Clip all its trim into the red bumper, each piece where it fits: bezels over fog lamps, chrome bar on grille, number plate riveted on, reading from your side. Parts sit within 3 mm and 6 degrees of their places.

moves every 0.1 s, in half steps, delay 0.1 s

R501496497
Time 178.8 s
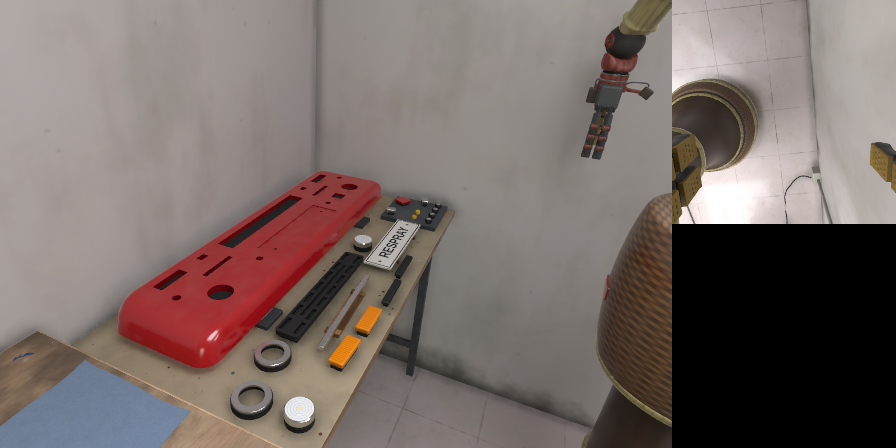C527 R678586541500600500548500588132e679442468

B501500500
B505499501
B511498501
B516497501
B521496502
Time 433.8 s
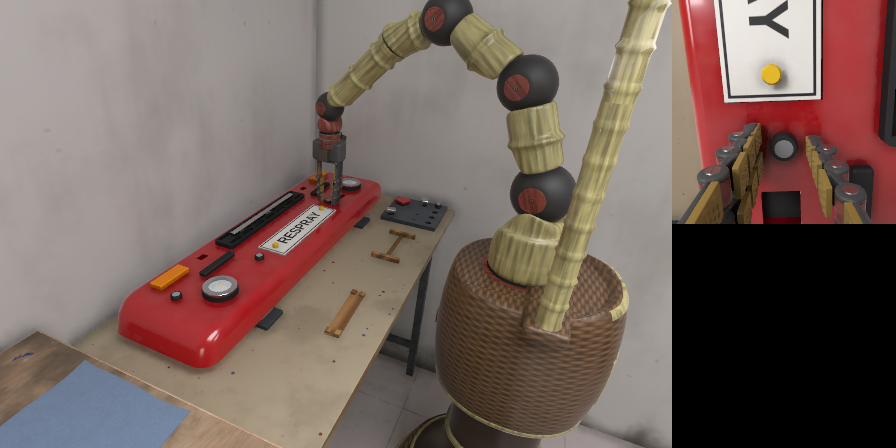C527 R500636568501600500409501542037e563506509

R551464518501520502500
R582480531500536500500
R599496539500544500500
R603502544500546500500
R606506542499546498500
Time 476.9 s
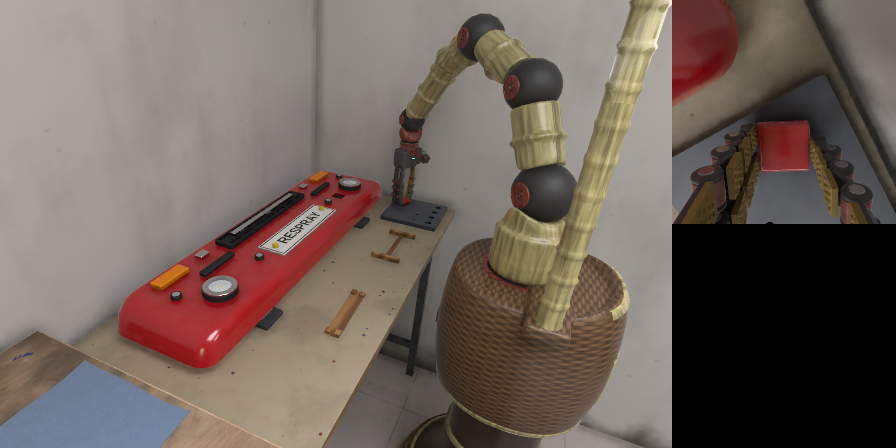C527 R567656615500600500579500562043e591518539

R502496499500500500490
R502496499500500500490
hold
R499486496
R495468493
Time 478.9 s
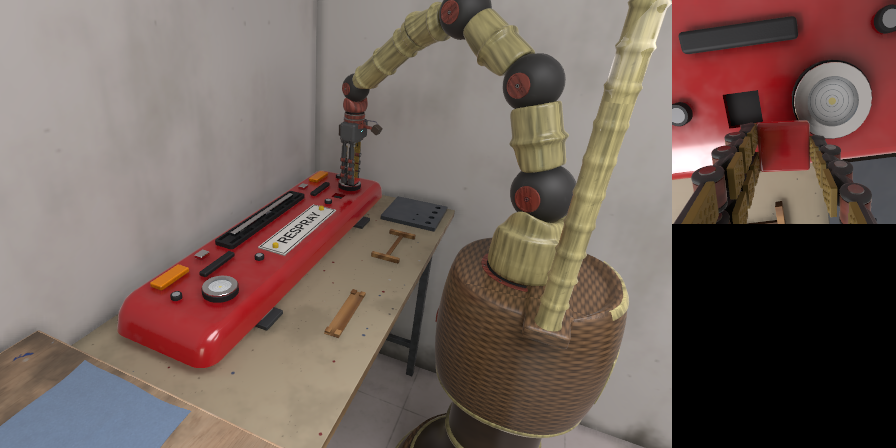C527 R514628585500600500548500588042e570505515

R470530481500492500500
R491528494501496502500
R501512497
hold
hold
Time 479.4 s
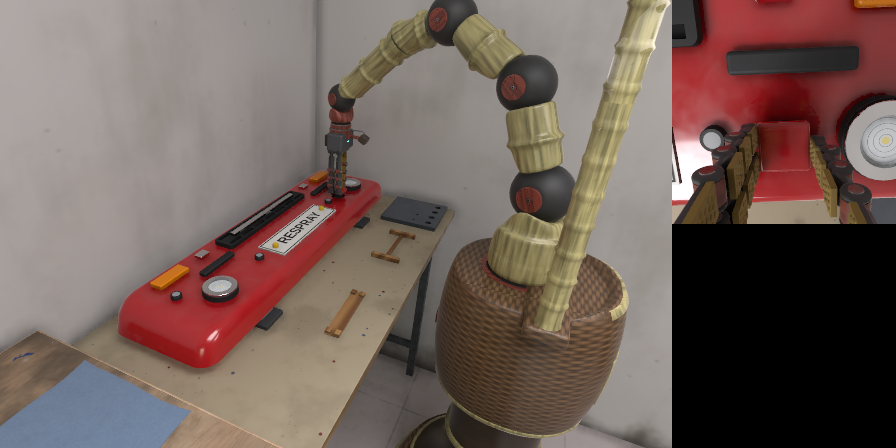C527 R508634581500600500542500591042e567507515

hold
R502498499
R502502499
R501504497
R501506497
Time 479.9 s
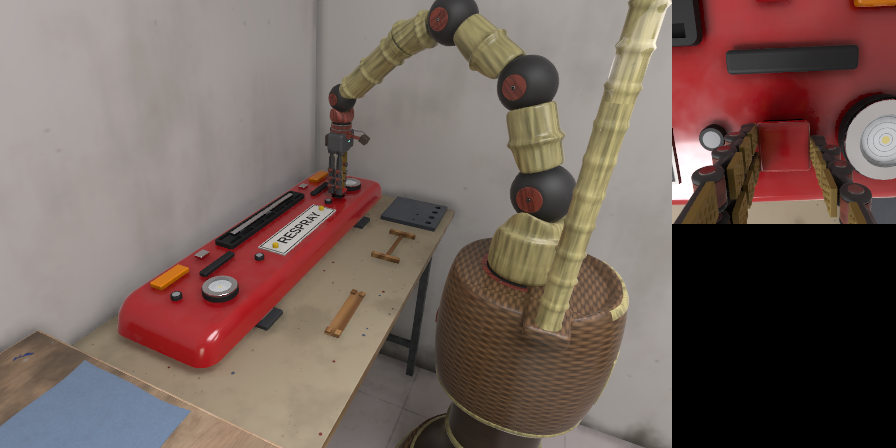C527 R508635581500600500542500591042e567508516

R501506497
R501508497
R501508497
R501508497
R502508499
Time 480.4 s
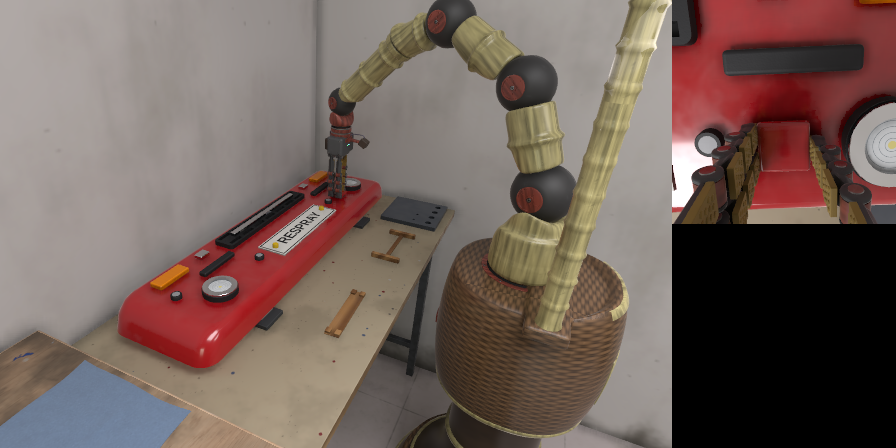C527 R508637581500600500542500591042e566509516

R502512499
R501516497
R501520497
R501526497
R502530499
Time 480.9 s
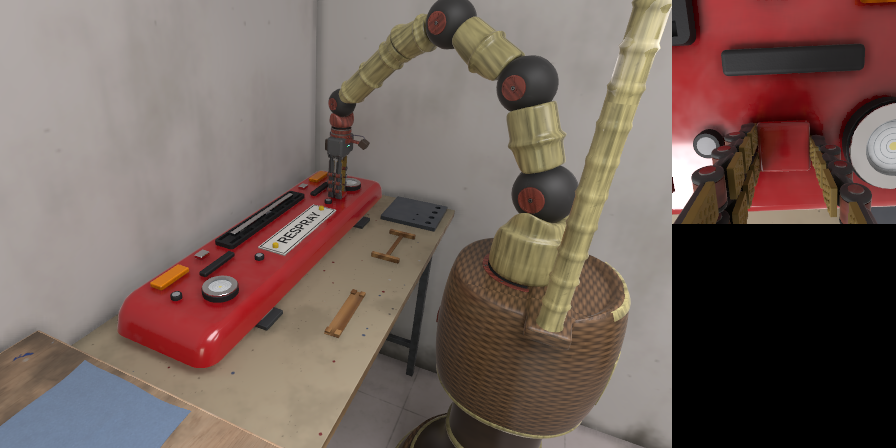C527 R508638581500600501542499591042e565510517

R502536499
R502538499
R501544497
R500500500
hold
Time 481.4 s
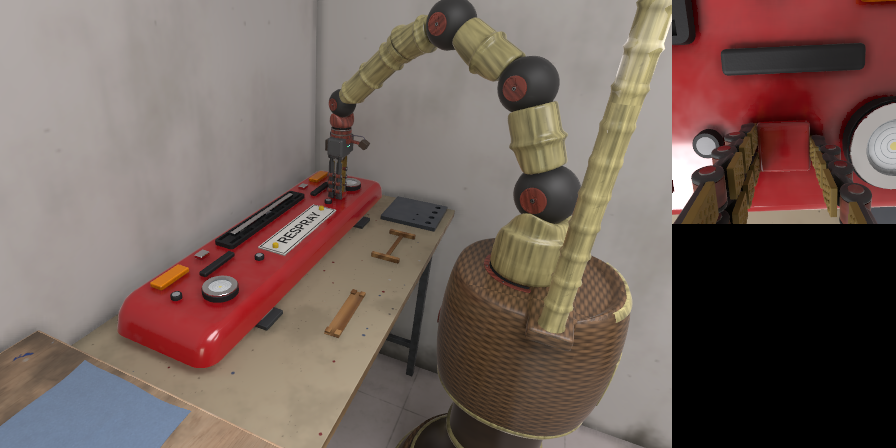C527 R508638581500600501542499591042e565510517

hold
hold
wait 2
R501494497
R501492497
R501490497
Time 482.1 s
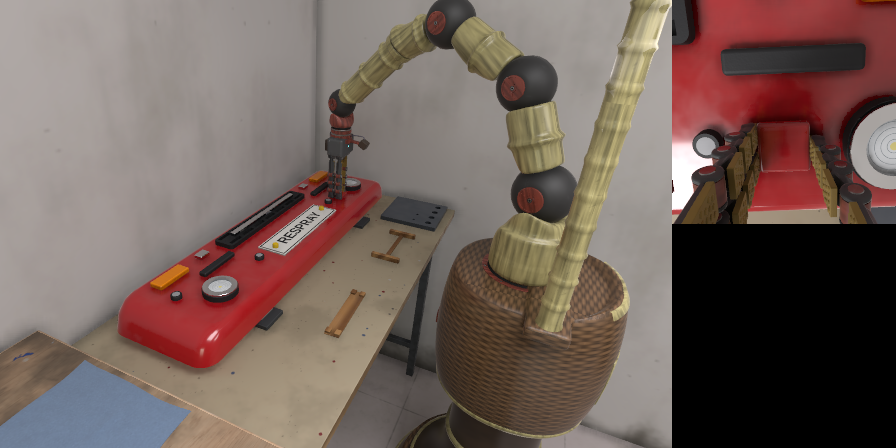C527 R508638581500600500542500591042e566509517

hold
hold
R502494496
hold
hold
hold
R502496496500500500525
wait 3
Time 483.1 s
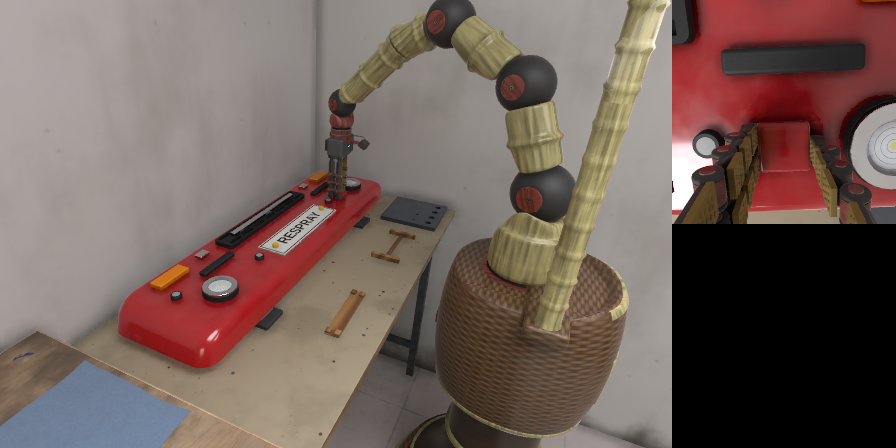C527 R508638581500600501542500591042e566509516

hold
hold
hold
hold
hold
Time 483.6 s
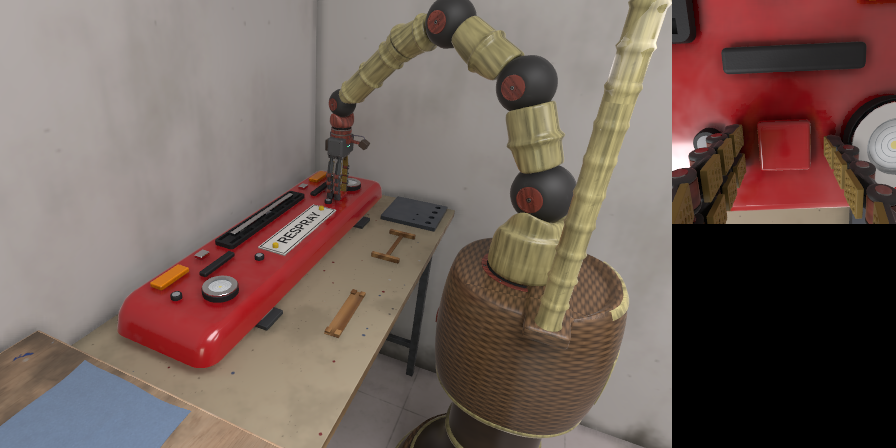C527 R508638581500600500542500591067e566509516

hold
R501488497
R499468498
R505444497
R518426490
R538426481
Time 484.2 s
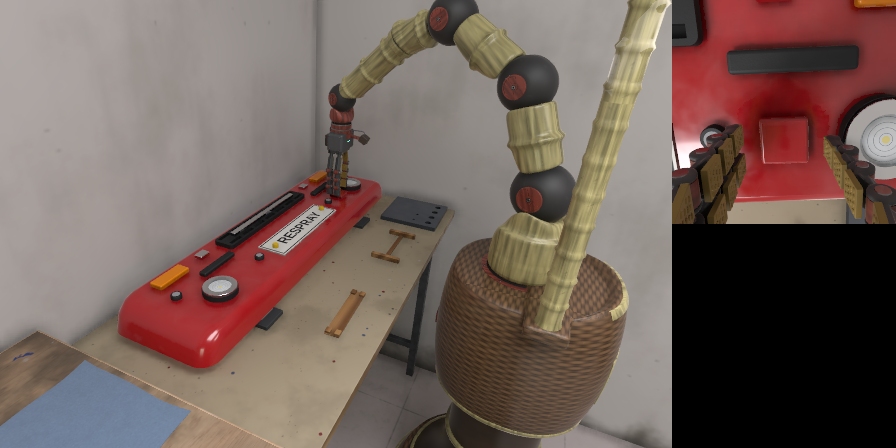C527 R508630581500600501542500591067e570504513

R565446468
R584470457
R594484453
R594488453
R594490453
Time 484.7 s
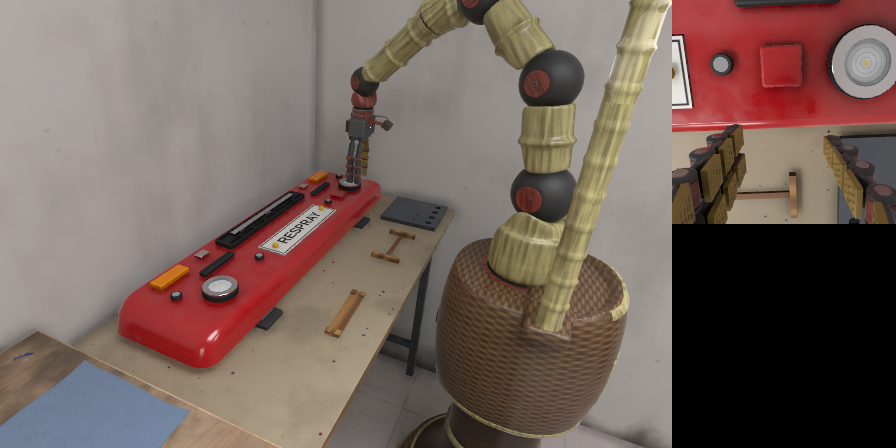C527 R525620573499600501542500591067e582495504

R591490455
R584490457
R573490462
R557492471
R538494481
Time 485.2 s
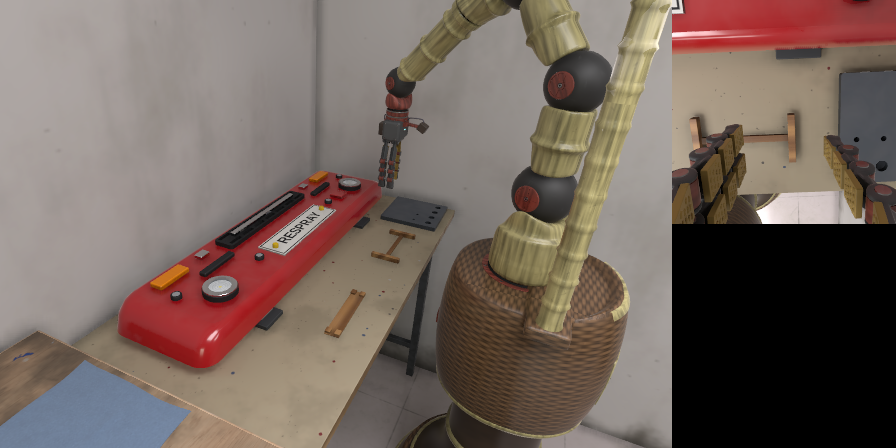C527 R548618562499600501542500591067e595488491

hold
R505498497
hold
hold
hold
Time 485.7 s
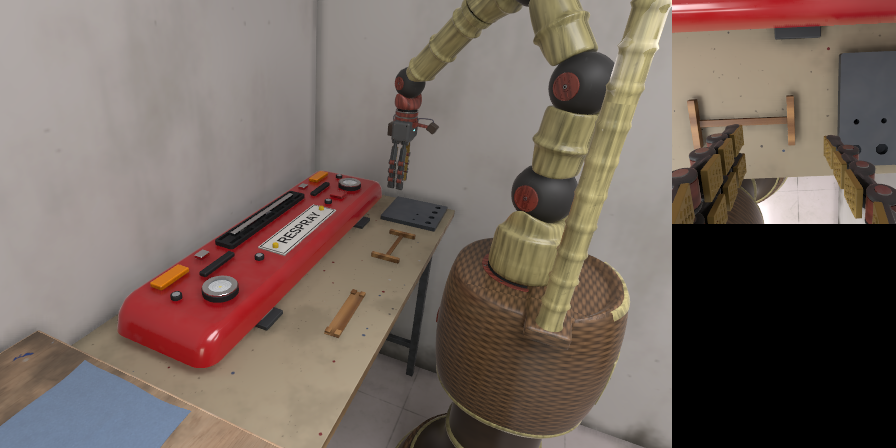C527 R553618560500600500542500591067e598487489

hold
R503496498
hold
hold
hold
hold
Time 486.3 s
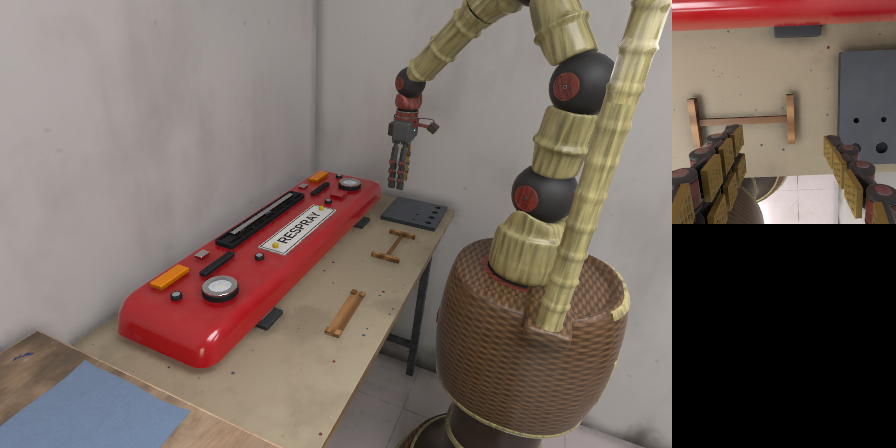C527 R553618560500600500542500591067e598486489

hold
hold
hold
hold
hold
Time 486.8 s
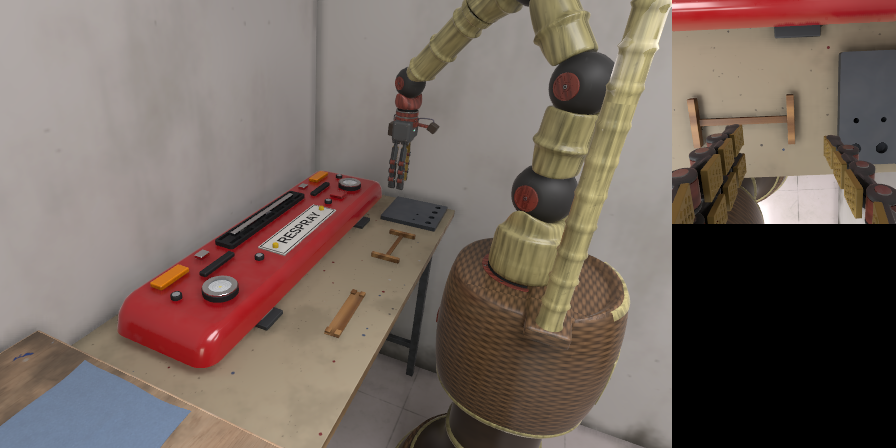C527 R553618560500600500542500591067e598486489

done
